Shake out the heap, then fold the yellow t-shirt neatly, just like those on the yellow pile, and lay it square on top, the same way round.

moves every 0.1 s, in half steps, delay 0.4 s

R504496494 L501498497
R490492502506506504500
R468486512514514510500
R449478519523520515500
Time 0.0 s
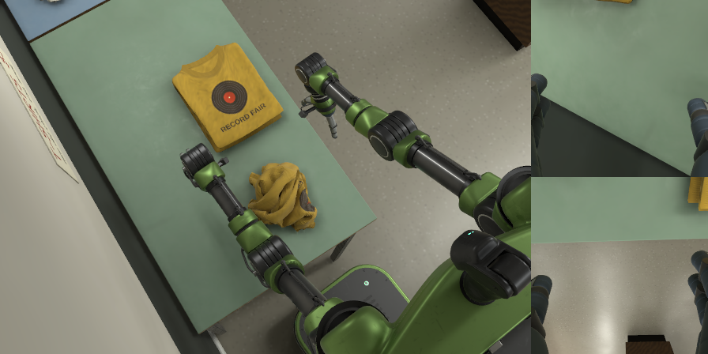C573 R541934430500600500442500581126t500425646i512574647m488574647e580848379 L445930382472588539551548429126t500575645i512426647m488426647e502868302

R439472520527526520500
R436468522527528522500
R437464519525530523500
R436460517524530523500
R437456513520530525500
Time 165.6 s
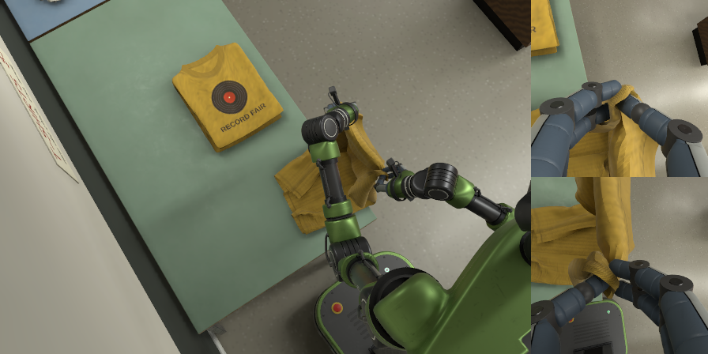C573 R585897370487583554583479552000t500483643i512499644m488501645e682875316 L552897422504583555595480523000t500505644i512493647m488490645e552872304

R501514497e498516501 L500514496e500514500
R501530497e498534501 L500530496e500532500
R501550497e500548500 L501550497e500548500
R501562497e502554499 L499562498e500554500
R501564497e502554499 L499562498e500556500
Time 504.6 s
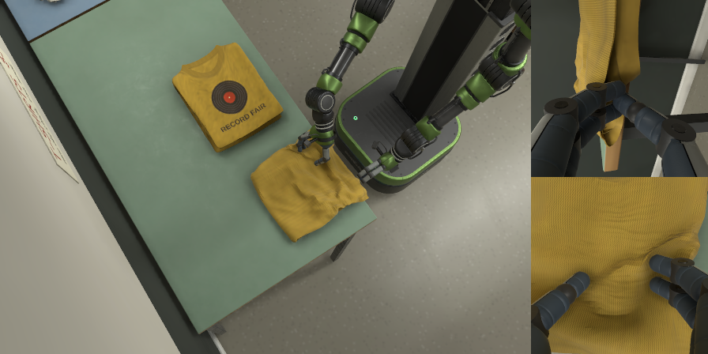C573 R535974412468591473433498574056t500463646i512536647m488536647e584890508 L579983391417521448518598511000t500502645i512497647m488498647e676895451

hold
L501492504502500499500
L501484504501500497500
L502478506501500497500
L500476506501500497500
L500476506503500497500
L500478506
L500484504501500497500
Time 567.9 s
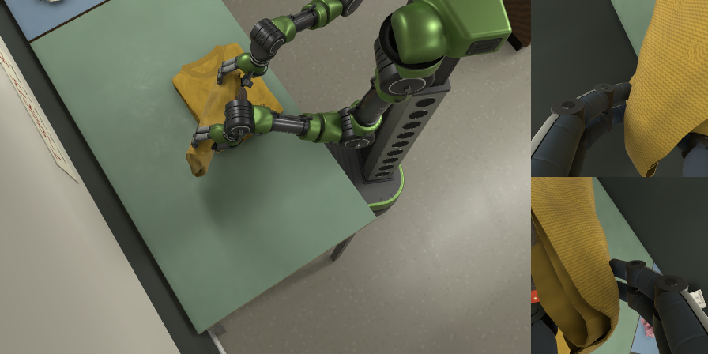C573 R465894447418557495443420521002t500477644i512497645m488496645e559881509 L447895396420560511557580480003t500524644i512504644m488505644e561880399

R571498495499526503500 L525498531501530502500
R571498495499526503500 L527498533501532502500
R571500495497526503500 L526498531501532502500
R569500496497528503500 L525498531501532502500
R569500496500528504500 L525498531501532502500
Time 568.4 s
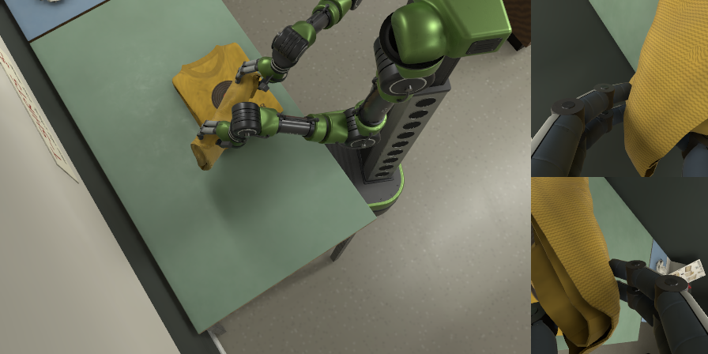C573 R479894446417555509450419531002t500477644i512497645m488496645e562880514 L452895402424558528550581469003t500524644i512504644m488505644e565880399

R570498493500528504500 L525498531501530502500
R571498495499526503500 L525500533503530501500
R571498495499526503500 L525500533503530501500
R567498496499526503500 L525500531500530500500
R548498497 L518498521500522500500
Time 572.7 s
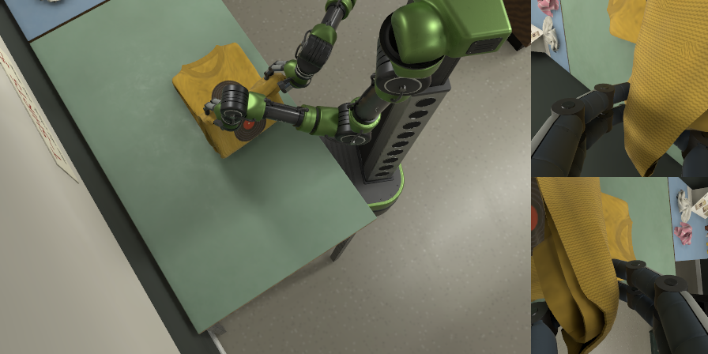C573 R500910456430565531462430561002t500477644i512497645m488496645e567878527 L454910427449571549538570440003t500524644i512504644m488505644e559879402

hold
hold
hold
hold
hold
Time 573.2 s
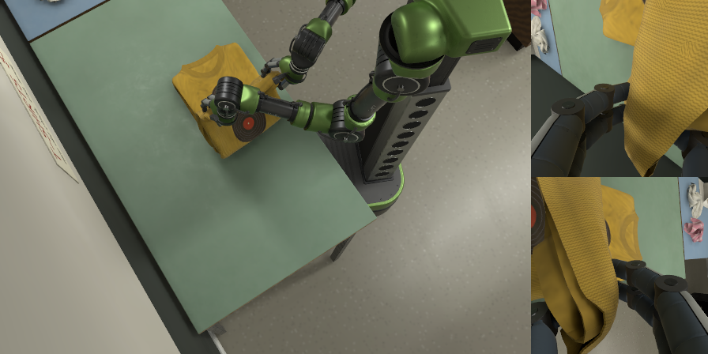C573 R498914460433568528460434564002t500477644i512497645m488496645e570877530 L452914432451574545540566436003t500524644i512504644m488505644e556879403

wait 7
R495502510497500497500 L495502508497500497500
R490504519494500496500 L490504519494500496500
R484506527492502495500 L484504527492500495500
R483506530491502493500 L483506530492500495500
R483506530491502493500 L483506530492500495500
R485506529491500493500 L483506530492500495500
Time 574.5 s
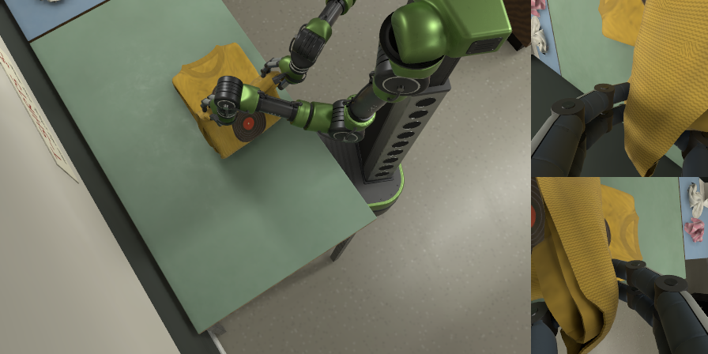C573 R498914461433569528459434564002t500477644i512497645m488496645e571877530 L452915432451575545540565436003t500524644i512504644m488505644e555878403

R485506529490500495500 L485506529492500495500
R485506529490500495500m500487492 L485506529489500493500
R485506529490502495500 L485506529489500493500
R483508530492502495500 L483506530489500493500
R483510530489500493500 L483510530489500493500
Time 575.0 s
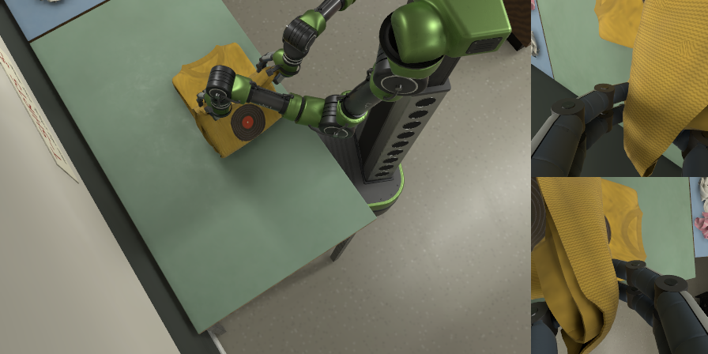C573 R494916466437574524457441568002t500477644i512497645m488496645e576876531 L448916437454579541543560432003t500524644i512504644m488505644e549877406

R483514530488500492500 L483514530488500492500
R483516530486500490500 L483514530486500490500
R483518530486500490500 L483516530486500490500
R483518530484500491500 L481516530484500491500
R483518530484500491500 L481518530484500491500
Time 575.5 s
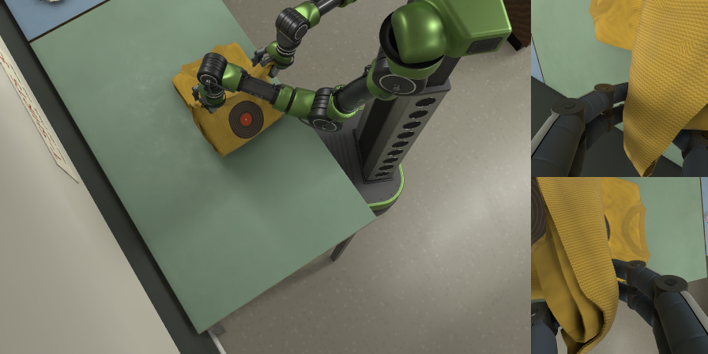C573 R491918472440578519455447572002t500477644i512497645m488496645e582875529 L445918443458584535545553428003t500524644i512504644m488505644e542874410

R483518530484500491500 L483516530484500491500
R483516528486500490500 L485516529486500490500
R489512521489500493500 L491510521489500493500
hold
hold
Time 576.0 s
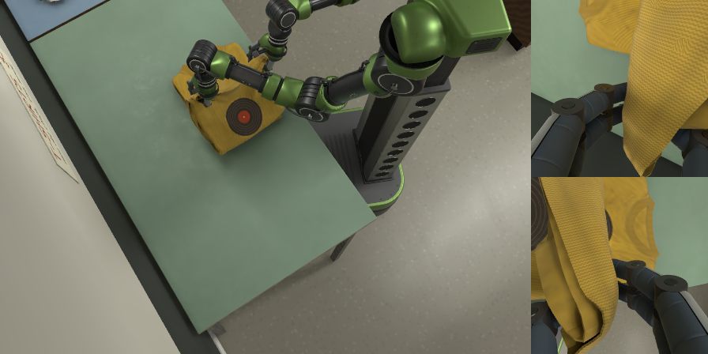C573 R487922478445583511452458577002t500477644i512497645m488496645e587875522 L441922449463589526549542423003t500524644i512504644m488505644e533869417

R502498499
hold
hold
hold
hold
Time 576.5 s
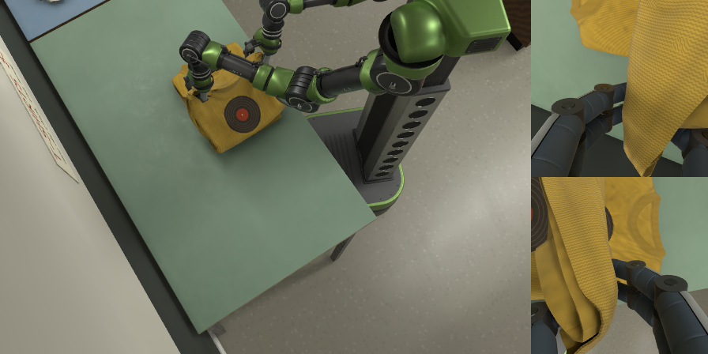C573 R484924482449586505450466580002t500477644i512497645m488495645e587876517 L438924453467593519550534421003t500524644i512504644m488505644e527865421

L499500498
hold
hold
hold
R500508504497500499500 L499508503497500499500
R497516510494500496500 L496516508494500496500
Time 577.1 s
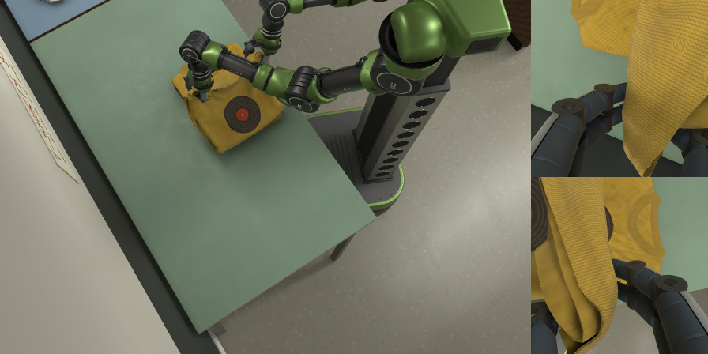C573 R484924482449586505450466580002t500477644i512497645m488495645e587876517 L438924453467593519550534421003t500524644i512504644m488505644e527865421

R494524513492500495500 L492524514492500495500
R493528515492500495500 L491526516492500495500
R491528516492500495500 L491528516492500495500
R491528516492500495500 L493528515492500495500
R493526515492500495500 L493528515492500496500
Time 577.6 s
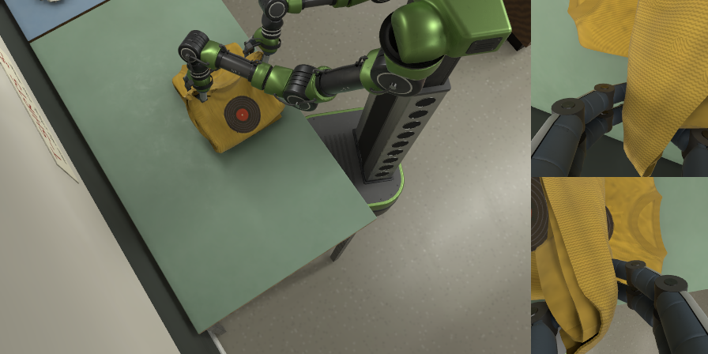C573 R484926483450587503449468580002t500477644i512497645m488495645e587876517 L438926454469593518551532420003t500524644i512504644m488505644e526864422

R492528514492500495500 L493526515492500496500
R493528515492500495500 L493526515492500495500
R492526514492502496500 L494524513492500495500
R495518510 L496516508t500492498i500505498m500504498
R498510505497500499500 L500508504t500493498i500504498m500503498
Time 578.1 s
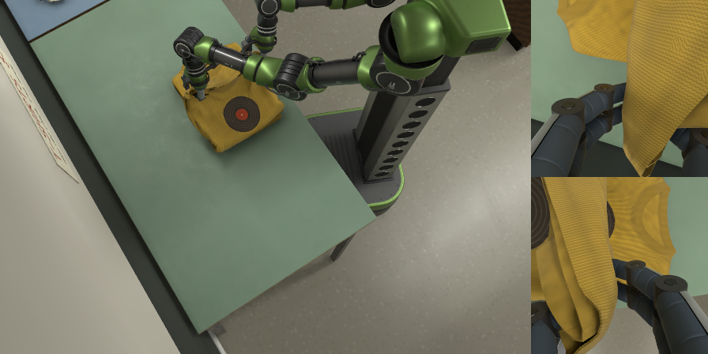C573 R482932486453588498448475582002t500477644i512497645m488495645e585877513 L435932457472595512552525418003t500524644i512504644m488505644e519857427

hold
hold
hold
hold
hold
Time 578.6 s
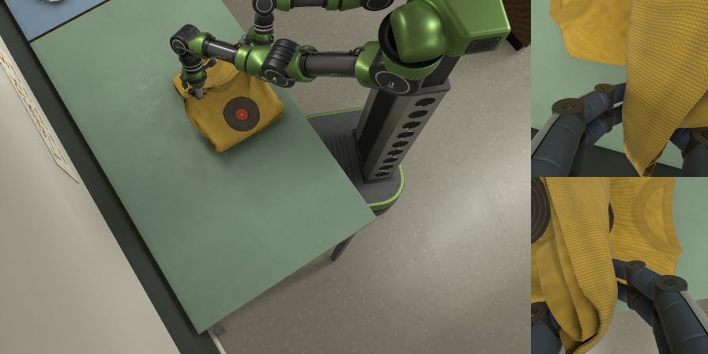C573 R480936488455589494448479583002t500477644i512497645m488495644e583877510 L434936459474596508552521417002t500524644i512504644m488505644e511848432

hold
R501498497
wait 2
R503498497
L505498496
R504498494 B500499500
R506500493 L506498493 B501498500
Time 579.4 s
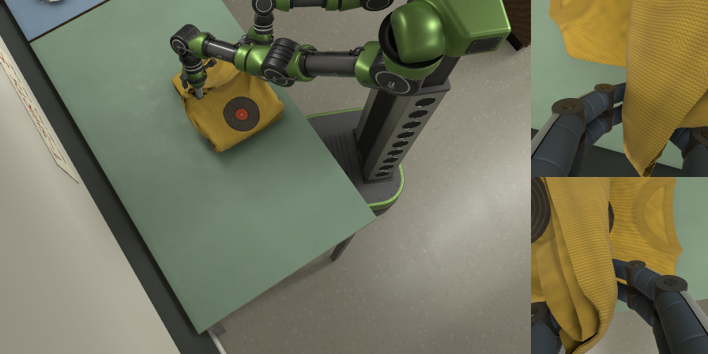C573 R480936488456589494448479583002t500477644i512497645m488495644e582878510 L434937459474596508552521417002t500524644i512504644m488505644e511847433

R506500493 L507498491 B501497499
R507500491 L509498490 B502497499
R509498490 L508498488 B502496499
R510498486 L510498486 B503496499
R511498485 L513498482 B503495499
R513498482 L514498480 B504494499
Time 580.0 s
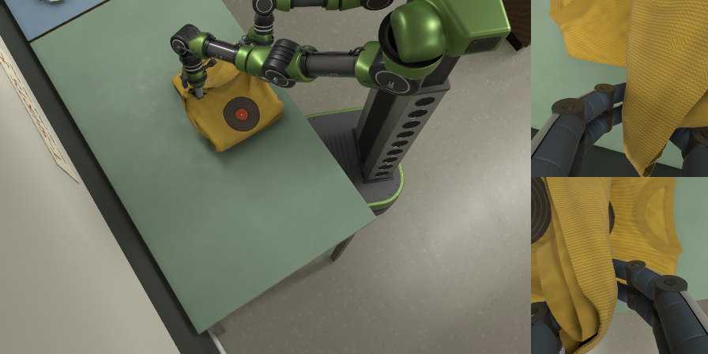C573 R481936488456589494448479583002t500477644i512497645m488495644e582877511 L434936459474596508552521417002t500524644i512504644m488505644e511849433

R513498482500498500500 L516498479 B504493499
R514500480 L516500479500498500500 B504493498
R516500479 L517498477 B504493498
R519498476 L518498474 B505492498
R520498473 L521498471 B505491498
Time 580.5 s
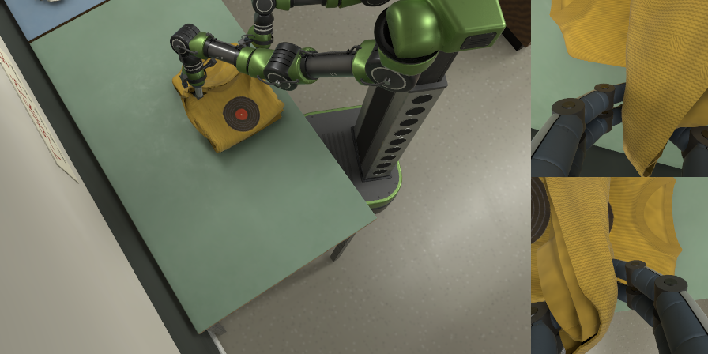C573 R480936488456589495448479583002t500477644i512497645m488495644e582877515 L434936460474596508552521417002t500524644i512504644m488505644e513853433

R519498471 L521500471 B505491498
R519498471500498500500 L523500470 B506490498
R520498469 L522498468500498500500 B507489498
R522500468 L523498466 B507489497
R522500468 L523498464 B506489497
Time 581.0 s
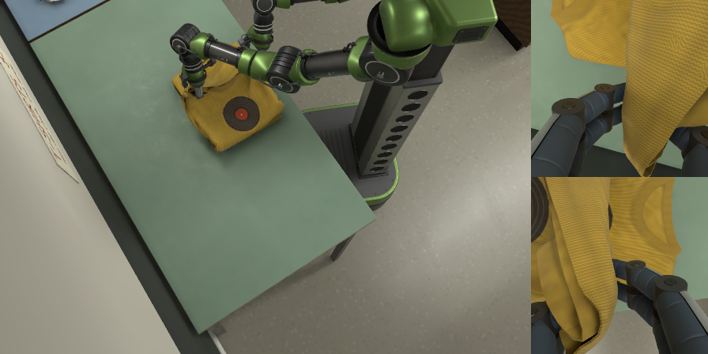C573 R480936489456589495448479583002t500477644i512497645m488495644e581877521 L434936460474596508552521417002t500524644i512504644m488505644e515859433

R523498466498498501500 L525498463500498500500 B507488497
R527498464 L528498462 B507488497
R527498462 L528498460 B507488497
R527500462500498500500 L527500458500498500500 B507487497
R526498460 L529500457 B508486497
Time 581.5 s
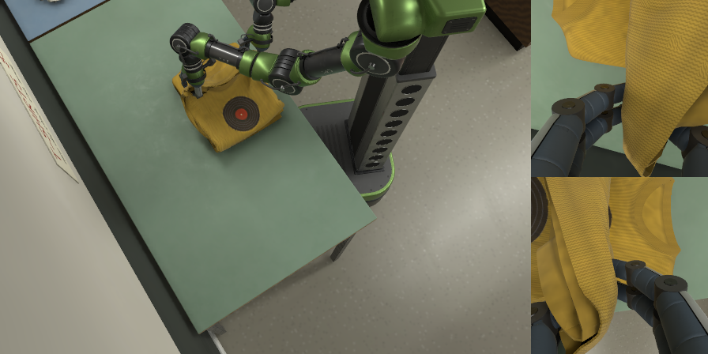C573 R480936489456590495448479583002t500477644i512497645m488495644e579876530 L433936460475596508552521417002t500524644i512504644m488505644e516864435

R527500462499498498500 L530500459 B509486497
R528500460 L530498459500498500500 B509486497
R528500460500498500500 L528498455 B508486497
R529498457 L530498455 B508486497
R531498457498498501500 L532498454500498500500 B508486497
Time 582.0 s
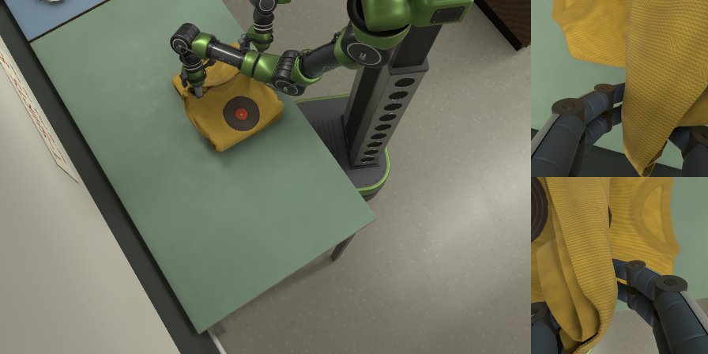C573 R480936489455589495448479583002t500477644i512497645m488495644e575875541 L434936460475596508552521417002t500524644i512504644m488505644e518869437

R531498457498498501500 L534498453 B509485497
R529498457 L532498454 B509485497
R529500457500496500500 L530500455498498501500 B509485496
R529500457 L530500455 B508485496
R531500457 L532500454500498500500 B509485497
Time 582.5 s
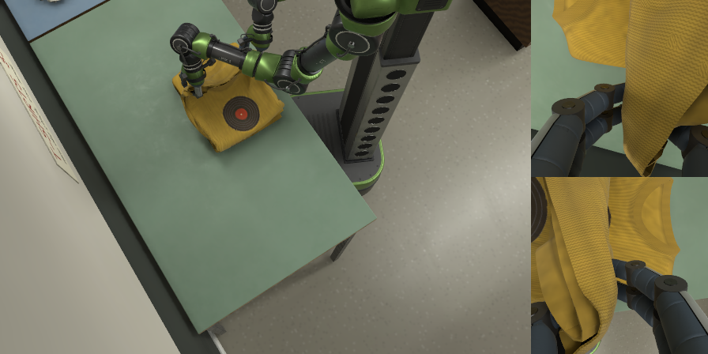C573 R480936489456589495448479583002t500477644i512497645m488495644e568875554 L434936460475596508552521417002t500524644i512504644m488505644e519874439

R531498457 L534498453500498500500 B509486497
R531498457 L533498451 B509486496
R530498455499498498500 L531498452500498500500 B508485496
R529498457 L532500454 B508485497
R530498459498496501500 L531498457500498500500 B509486497
